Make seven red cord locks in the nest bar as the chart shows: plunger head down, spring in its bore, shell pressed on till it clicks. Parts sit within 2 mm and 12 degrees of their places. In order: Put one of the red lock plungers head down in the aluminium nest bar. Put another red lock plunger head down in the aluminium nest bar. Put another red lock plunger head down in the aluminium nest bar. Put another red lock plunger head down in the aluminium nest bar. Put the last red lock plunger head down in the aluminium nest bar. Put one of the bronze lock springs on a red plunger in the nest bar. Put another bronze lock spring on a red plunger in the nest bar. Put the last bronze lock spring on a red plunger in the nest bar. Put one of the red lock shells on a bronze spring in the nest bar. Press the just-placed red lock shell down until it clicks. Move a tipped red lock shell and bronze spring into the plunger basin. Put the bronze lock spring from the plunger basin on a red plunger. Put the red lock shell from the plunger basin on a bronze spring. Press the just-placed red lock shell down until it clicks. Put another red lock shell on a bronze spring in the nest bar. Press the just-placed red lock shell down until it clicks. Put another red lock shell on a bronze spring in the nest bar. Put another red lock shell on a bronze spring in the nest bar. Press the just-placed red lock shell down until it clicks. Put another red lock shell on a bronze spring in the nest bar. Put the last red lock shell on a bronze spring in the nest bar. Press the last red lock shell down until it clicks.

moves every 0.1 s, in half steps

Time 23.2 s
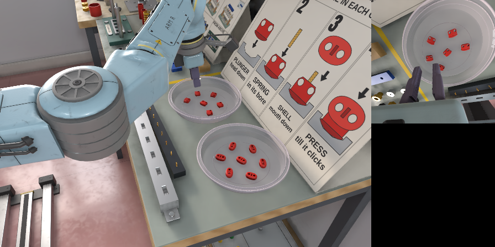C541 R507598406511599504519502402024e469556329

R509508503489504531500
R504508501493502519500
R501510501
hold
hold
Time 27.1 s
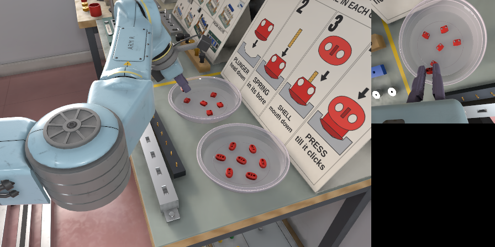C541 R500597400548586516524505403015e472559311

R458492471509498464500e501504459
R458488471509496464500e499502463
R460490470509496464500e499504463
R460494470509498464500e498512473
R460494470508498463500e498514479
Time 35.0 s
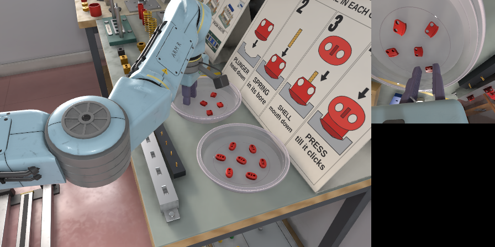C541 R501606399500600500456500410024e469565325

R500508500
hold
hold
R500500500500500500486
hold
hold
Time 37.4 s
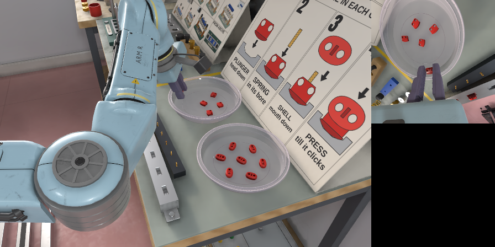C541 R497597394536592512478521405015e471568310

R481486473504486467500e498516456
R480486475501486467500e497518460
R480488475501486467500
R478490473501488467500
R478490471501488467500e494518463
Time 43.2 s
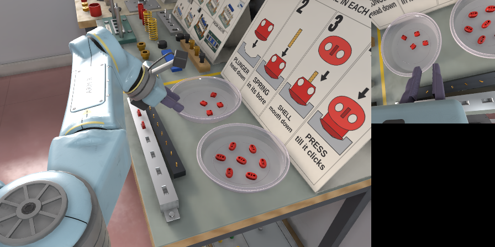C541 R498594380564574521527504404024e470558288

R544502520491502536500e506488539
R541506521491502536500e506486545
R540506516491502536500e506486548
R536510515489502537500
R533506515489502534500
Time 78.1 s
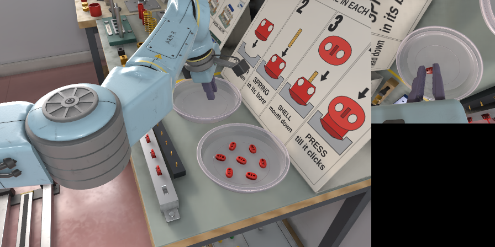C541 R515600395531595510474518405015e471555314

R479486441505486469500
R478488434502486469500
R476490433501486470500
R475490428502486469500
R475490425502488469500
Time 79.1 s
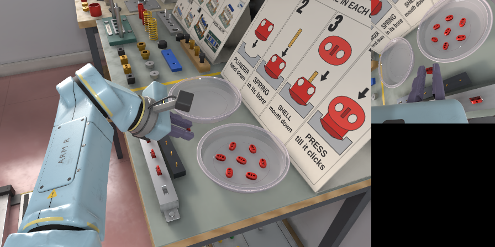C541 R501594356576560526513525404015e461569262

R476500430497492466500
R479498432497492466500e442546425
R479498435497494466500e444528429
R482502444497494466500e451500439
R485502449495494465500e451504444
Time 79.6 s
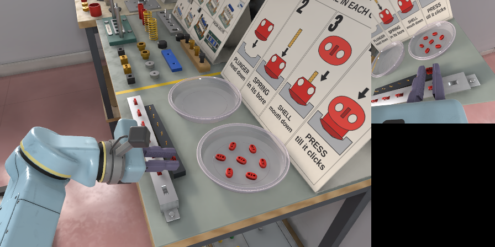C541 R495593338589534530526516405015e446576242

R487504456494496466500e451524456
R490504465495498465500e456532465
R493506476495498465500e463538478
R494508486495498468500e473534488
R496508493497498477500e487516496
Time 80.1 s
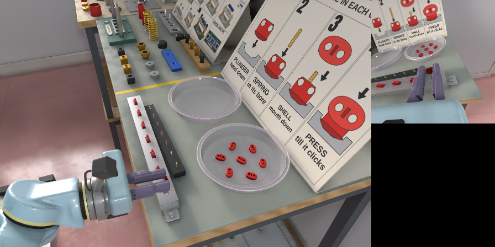C541 R492595330595506531531502405015e435584234

R500508497e500496500
R501506499e504492501
Re503496503
hold
hold
hold
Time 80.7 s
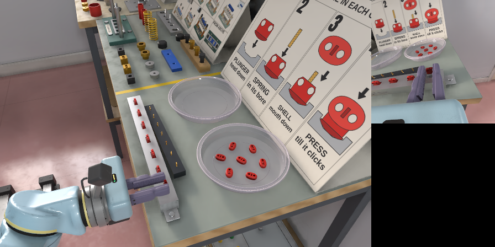C541 R492596330595502532532500405015e435583233

R497506500501500499500
R494510500503500497500
R497512500
R500512500
R500508500e503498503
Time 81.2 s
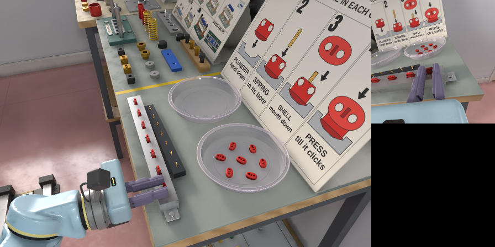C541 R492598330595500532532501405015e434586234

R500508500e509488503
Re506492503
R500500500500500500510
R500500500500500500505
hold
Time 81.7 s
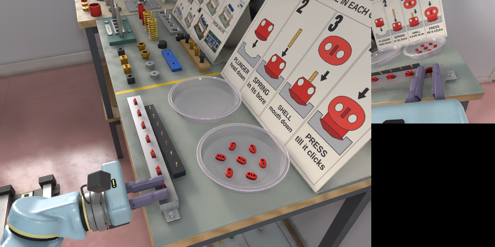C541 R492599330595500532532501405020e435585234

hold
hold
R500500497
hold
hold
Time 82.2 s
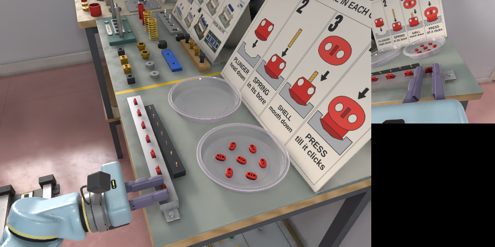C541 R492599329595500532532501405020e435585234

hold
R500490500
R500480500500500503500
R501480504496502513500
R499486510492502526490e527456509
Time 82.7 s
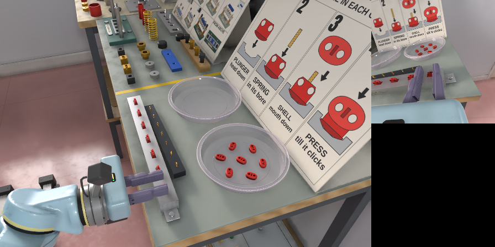C541 R492596330595507531531501405020e436582234

R495490520489500531500
R493490527488498533500
R492494537489500534500
R489496545489500534500
R487498551489500534500
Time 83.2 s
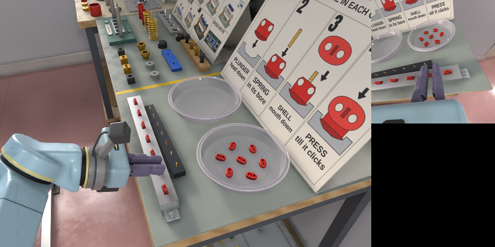C541 R489594339587539529532501405010e448568242

R487498554488500533500
R485498561488500533500
R483500564489500534500
R483502564489500534500
R483502567489500534500e537444583
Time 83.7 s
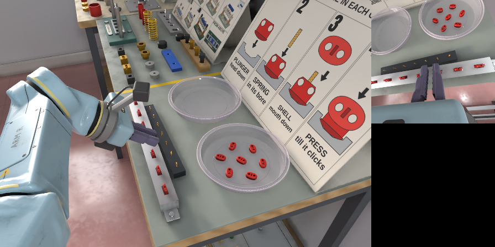C541 R485594356570567524532500405010e462551262

R483502570489500531500e531454586
R484504568488500533500e527460582
R483504567489500534500e520464583
R483504567489500534500e517472578
R484506563489500534500e513480576
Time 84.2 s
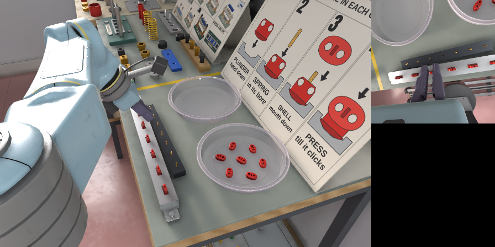C541 R481595374546587515531500405010e468541285

R485506558489500534500e511490569
R487508551489500531500
R488508547489500531500
R491508538489500534500e504504554
R493508530489500534500
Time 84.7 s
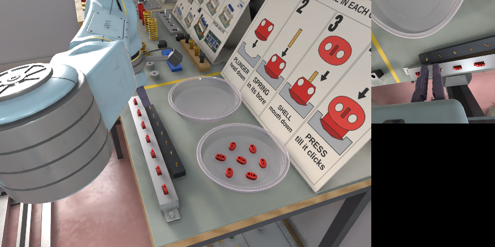C541 R478597387517598506531500405010e470539302

R496510521489500531500
R497508514491500530500
R497508506495500520500
R500508500
hold
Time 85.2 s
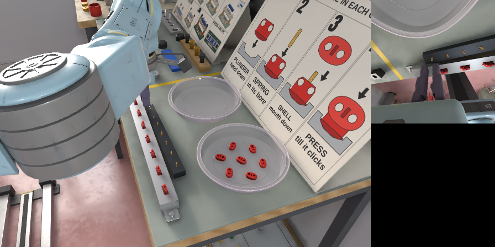C541 R477600389499600500532500405010e471540309

hold
hold
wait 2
R504506501e501512499
R507514501e503520500
R506516500
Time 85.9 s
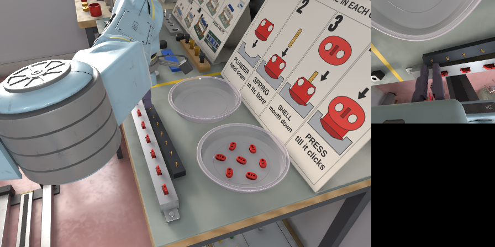C541 R478601389499600500531500405010e471543309

R501512499
R500508500
R500506500
hold
hold
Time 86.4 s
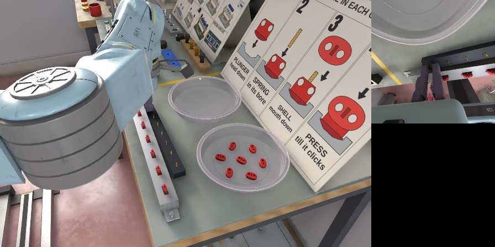C541 R478603389499600500531500405010e471544309

R500500500500500500490
hold
hold
hold
hold
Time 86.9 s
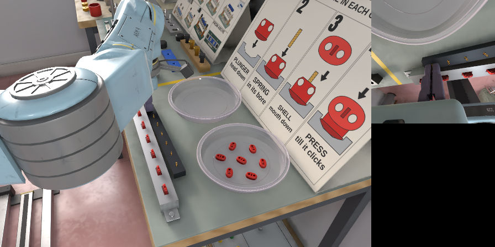C541 R478603389499600500532500405002e471544309

hold
hold
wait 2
R500492500
R496480501
R483456509492500503500e493460524
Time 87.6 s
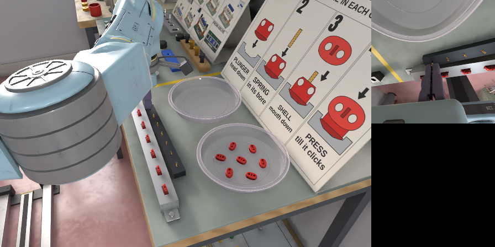C541 R477600390499600499531500405001e471542309

R469442517483500509500
R459464522479500510500
R462494519479500510500
R478510512
R493508504497500503500
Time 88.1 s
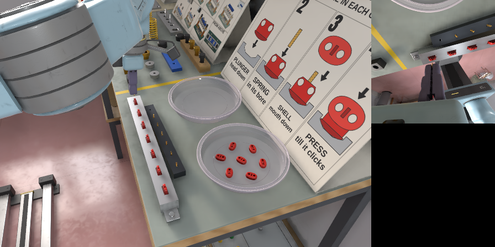C541 R469595394492598485532488406001e468532322

R500504500
hold
hold
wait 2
R500506497
R500510494
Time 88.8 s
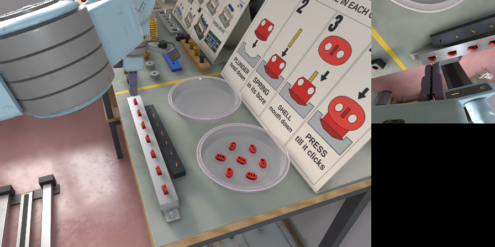C541 R469596394492598485532488406001e468533322

R499510496
R499506499e503512497
R500504500
R500504500
R500502500
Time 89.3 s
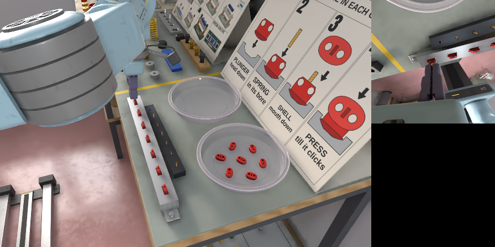C541 R469597393492598485532488406001e469535321

R501502501
hold
R501502501501500499500
R500500500508500494500
R499502499515500493500
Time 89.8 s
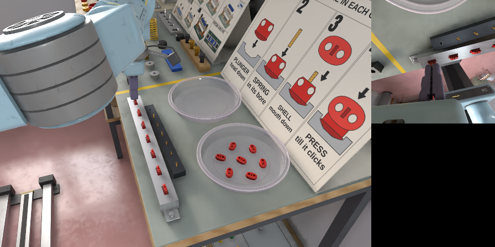C541 R470598394493599487532490406001e469535320

R500502497520500491500
R499504499520500491500
R499504499513500493500
R500504500506500497510
R500502500500500500503
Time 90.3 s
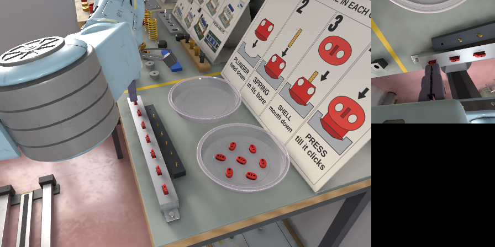C541 R469599393500600500532500405004e470538313

hold
R501500499
Re501508496
R500500497
hold
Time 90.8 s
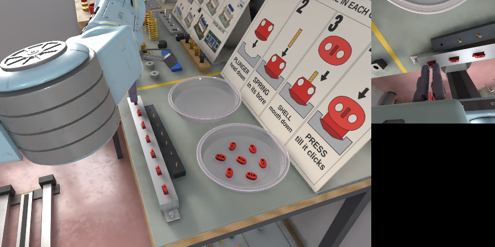C541 R469599393500600500532500405008e470539312

R500500500
hold
R500500500
R500492500
R501482499
R510478490
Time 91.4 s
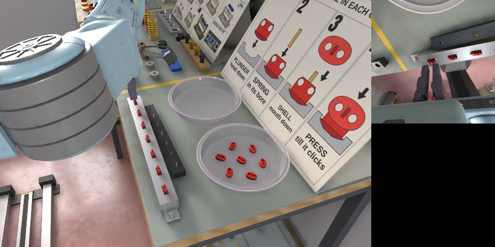C541 R470596393500600500532500405008e470537312

R522480477
R535492464e502504466
R540506458e504516459
R536520463e504522465
R528526471e504526473
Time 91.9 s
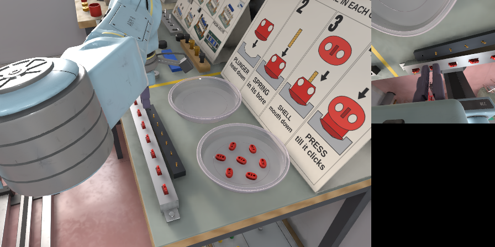C541 R479597383500600500532500405008e470539304

R515522484
R504514496
hold
hold
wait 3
R503506500
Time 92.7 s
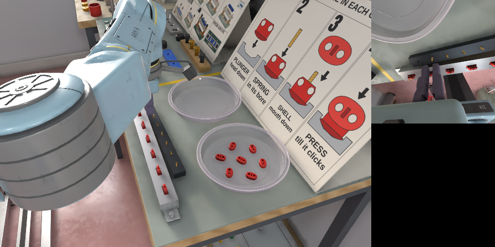C541 R480600382500600500532500405008e471541302

R506512500
R506514500
R503512500
R500510500
R500506500
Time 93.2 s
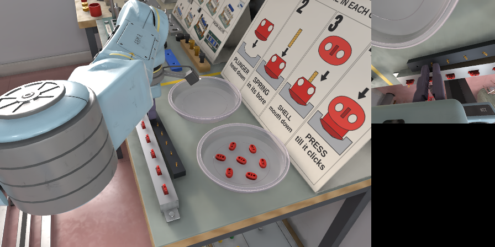C541 R481603382500600500532500405008e471543302

hold
R500502500500500500492
hold
R500500500
hold
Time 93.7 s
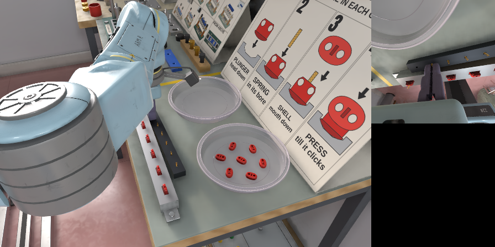C541 R481603382500600500532500405002e471544302

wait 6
R501500499
hold
hold
hold
R501492499e500502500
R497480500499500501500
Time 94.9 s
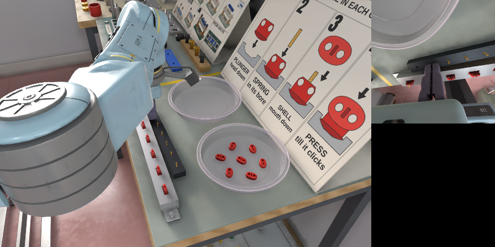C541 R481603382500600500532500405001e471544302

R484460502492500506500
R469448506485500507500
R462466508480500509500e491448544
R466492506480500509500e494474544
R480504503487500507500
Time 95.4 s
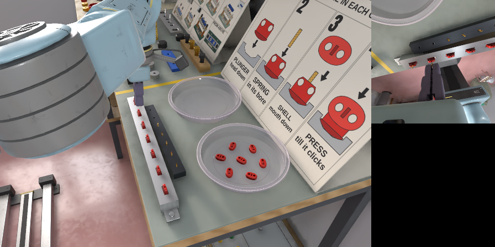C541 R474595383493599487532489406001e469532310

R492506500
hold
R500502500
hold
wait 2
R500506497
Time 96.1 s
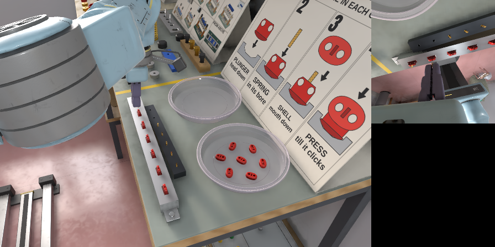C541 R473595383492598485532488406001e469532311

R499510496
R500510497
R501506499
R501506499
R500504500
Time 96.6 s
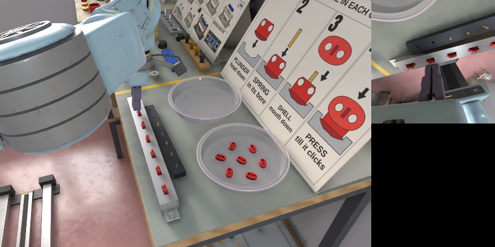C541 R473597383492598485532488406001e469534311

hold
R500500503
hold
R501502501501500499500
R500502500508500494500
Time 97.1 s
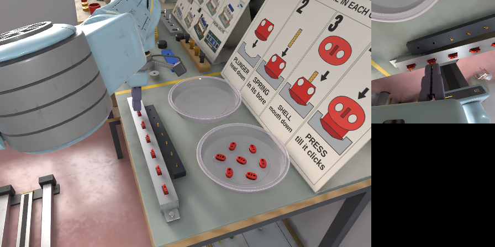C541 R473598383492599485532488406001e469534311

R499502499515500493500e505520466
R500502497520500491500
R500504497520500491500
R499504499513500493500
R499504499506500497510
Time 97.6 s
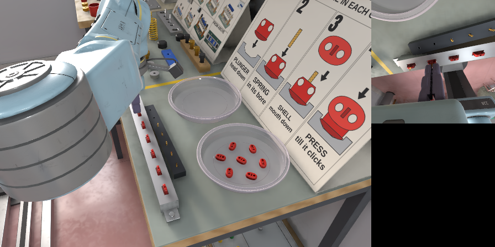C541 R473599382500600500532500405001e470539302

R500502500500500500503
hold
hold
R501500499
hold
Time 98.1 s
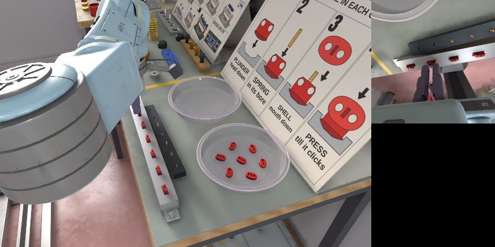C541 R473599382500600500532500405008e470539302

hold
hold
R500492500
R503484497
R518478484e498494484
R536482471
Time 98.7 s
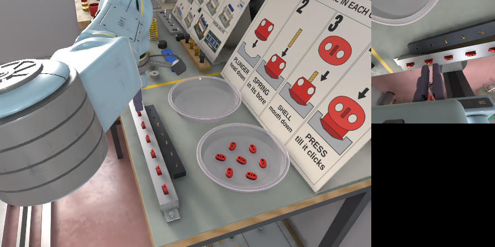C541 R475595380500600500532500405008e470537300

R546506467
R543526470
R527526481e503530483
R508516491e501520490
hold
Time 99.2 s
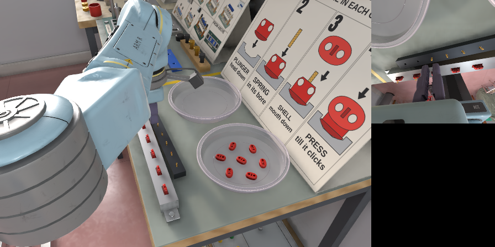C541 R483600375499600500532500405008e470542295

R500502500
hold
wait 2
R503506500
R506512500
R506514500
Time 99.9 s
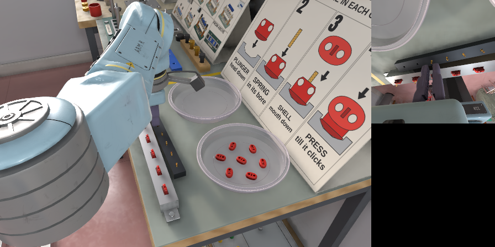C541 R483601375500600500532500405008e470543295

R503512500
R500508500
R500506500
hold
hold
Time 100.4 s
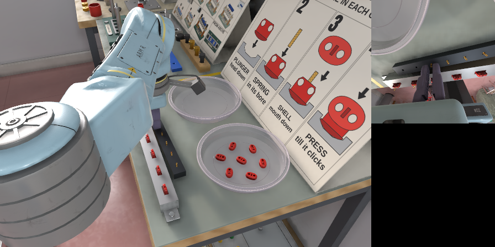C541 R484603375500600500532500405008e470544295

R500500500500500500492
hold
hold
hold
hold
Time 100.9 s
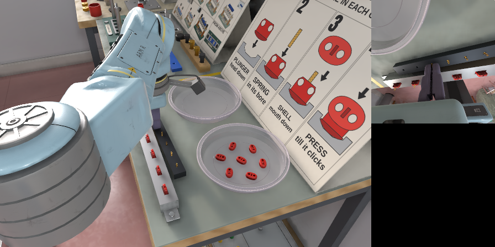C541 R484603375500600500532500405001e470544295

hold
hold
hold
hold
R500492500
R499480499499500501500
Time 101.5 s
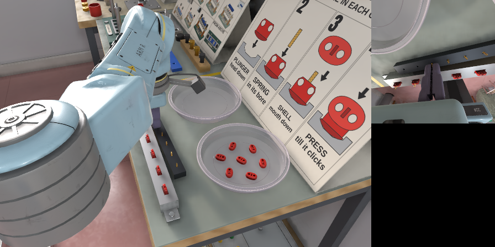C541 R484602375499600500532500405001e470544295

R486464497492500503500e496462510
R472456495485500507500e495450526
R466468495479500510500
R469486495479500510500
R480500495487500507500
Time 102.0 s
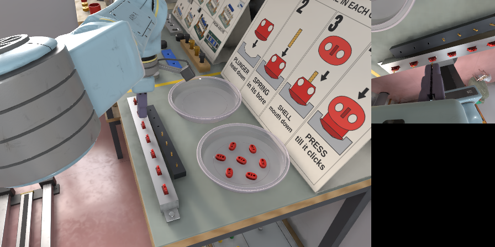C541 R476595373493599485532488406001e469532301

R493504499
R501504499
hold
hold
R500500500
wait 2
R500506497
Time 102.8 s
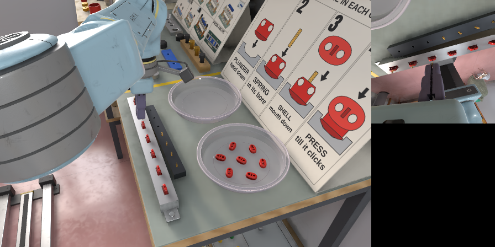C541 R476595373492598485532488406001e469532302

R500510494
R500510494
R499506499
R500504500
R500504500
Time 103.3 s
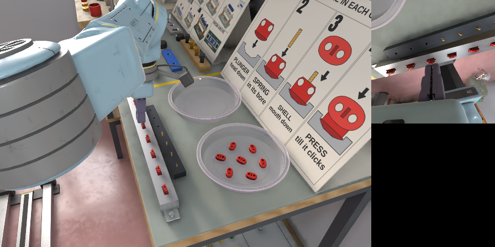C541 R476597372492598485532488406001e469533301

hold
R500502503
hold
R501502501501500499500
R500502500510500496500e502516480
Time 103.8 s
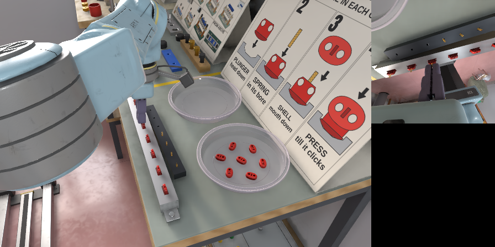C541 R476598373493599486532489406001e469533301

R499502499515500493500
R500502497518500490500
R500504497518500490500
R499504499513500496500
R500504500504500499510e501518487
